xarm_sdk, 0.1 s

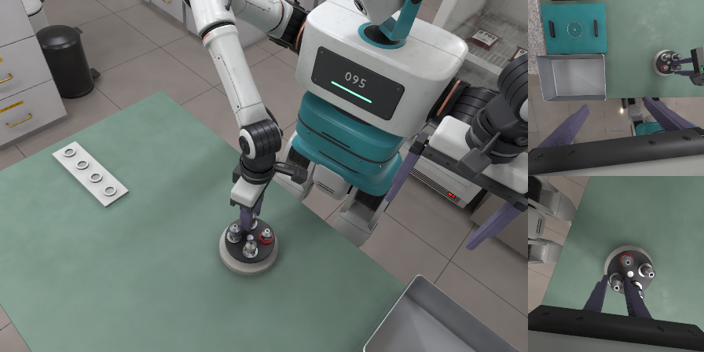R 423 -47 77, 0 0 -100, 98 19 0, 36. L 372 260 333, 0 0 -100, 0 -100 0, 128. Base. Camera 830 198 824, -55 -31 -78, -59 80 10
right.set_servo_cartesian([423.1, -47.2, 77.3, 179.9, -0.1, 101.0])
right.set_gripper_position(242)
left.set_servo_cartesian([372.3, 259.5, 333.0, 180.0, 0.0, 0.0])
left.set_gripper_position(850)
base.move(0.0, 0.0, 0.0)

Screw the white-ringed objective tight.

right.set_servo_cartesian([423.1, -47.2, 77.3, 179.9, -0.1, 102.0])
left.set_servo_cartesian([372.3, 259.6, 333.0, 180.0, 0.0, 0.0])
base.move(-0.2, 0.0, 0.0)
